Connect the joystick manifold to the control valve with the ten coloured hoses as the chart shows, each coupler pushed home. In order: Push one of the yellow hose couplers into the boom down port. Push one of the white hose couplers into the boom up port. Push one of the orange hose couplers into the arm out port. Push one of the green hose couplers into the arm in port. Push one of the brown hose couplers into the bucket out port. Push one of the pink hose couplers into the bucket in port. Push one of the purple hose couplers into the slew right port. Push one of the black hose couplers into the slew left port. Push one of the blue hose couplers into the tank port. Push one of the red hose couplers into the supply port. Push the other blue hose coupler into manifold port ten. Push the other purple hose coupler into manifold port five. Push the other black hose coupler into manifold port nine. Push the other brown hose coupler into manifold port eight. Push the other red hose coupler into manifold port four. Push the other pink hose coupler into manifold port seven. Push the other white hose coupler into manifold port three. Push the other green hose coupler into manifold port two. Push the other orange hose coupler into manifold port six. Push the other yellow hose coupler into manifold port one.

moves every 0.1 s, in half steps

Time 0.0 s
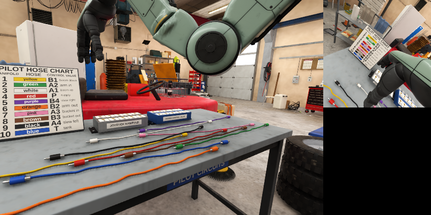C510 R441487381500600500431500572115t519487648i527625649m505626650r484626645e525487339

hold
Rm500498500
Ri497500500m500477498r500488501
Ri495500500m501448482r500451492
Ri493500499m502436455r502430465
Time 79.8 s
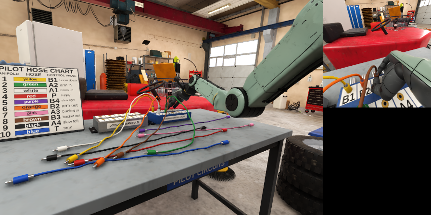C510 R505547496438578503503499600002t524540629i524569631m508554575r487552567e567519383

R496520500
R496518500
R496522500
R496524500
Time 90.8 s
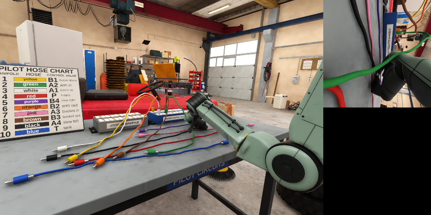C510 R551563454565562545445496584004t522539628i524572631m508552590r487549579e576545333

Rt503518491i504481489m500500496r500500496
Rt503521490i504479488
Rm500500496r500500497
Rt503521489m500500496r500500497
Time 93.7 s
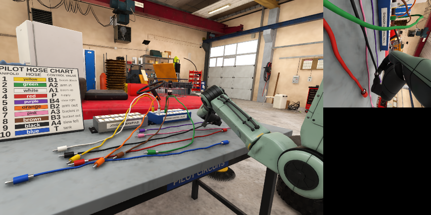C510 R569555449568562540452497588002t523541628i524570631m508554575r487552567e580546329

R600502475500518500500
R596508475499518498500t501513494i503486492
R582514478501514497500t501515492i503484490
R565518484501512497500t502517491i504482489
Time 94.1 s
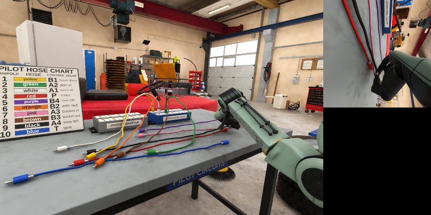C510 R590557444572562532462496592002t522541628i524570631m508554575r487551568e585547321

R545522488i503483489
R527524493t501515493i503485491r500501499
R516520496500502500500t501510495i502489493m500501499
R510514498t501509496i501489494
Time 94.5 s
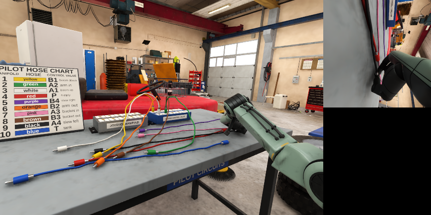C510 R595562442573562530465497593002t522541628i524570631m508554575r486552567e586547317

Ri502489494m501500500
Rm500499501
hold
hold
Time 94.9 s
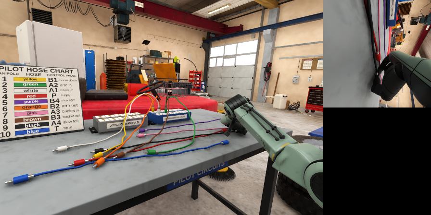C510 R596562442573562530465497594002t522541628i524570631m508554575r487552567e586548317

Rt501507497i502492496
Rt500502499i500497499
Rt500499500i500501500
hold
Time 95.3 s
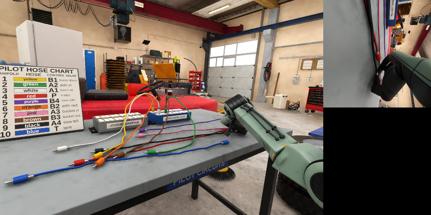C510 R596562442573562530465497593004t522540628i524571632m508554575r487552567e586548317

Rt500499500i500501500
Rt500499500i500501500
Rt500497500i499503500
Rt500493502i499508499m500499504r500498504
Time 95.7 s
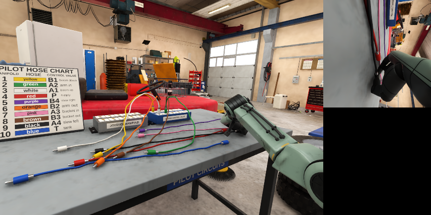C510 R596562442573562530465497593007t522537628i524574632m508554576r487552567e586548317

Rt500495500i499506499m500499507r500498506
Rt500498500i500503499m500500507r500499506
Rt500501499m500500507r500499507
Rm500500507r500499506
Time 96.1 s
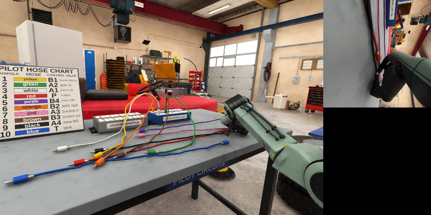C510 R596562442573562530465497593012t522534629i523578631m508553585r487550575e586548317

Rr500498505
Rm500500503r500499503
hold
Rm500500501
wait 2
R502490499
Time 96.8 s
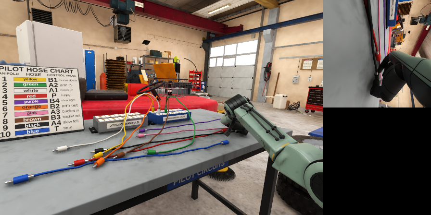C510 R596562442573562530465497593011t522535628i523578631m508553589r487549579e586548317

R505478502
R518466516499498503500
R536460533496496506500
R559466553496496510500
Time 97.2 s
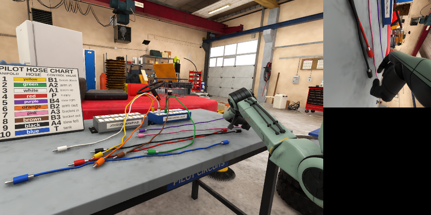C510 R600556445571564530463497593012t522535628i523578631m508553589r487549579e586547322

R578470571495494513500
R589474582494492516500
R594476584494492516500
R591480581494492516500
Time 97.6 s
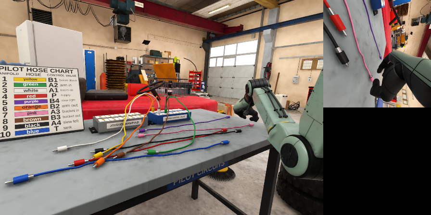C510 R619550463562573530459498591012t522535628i523578631m508553589r487549579e590544343

R580482572495494515500
R559486553496496510500
R536490533499496507500
R515496515
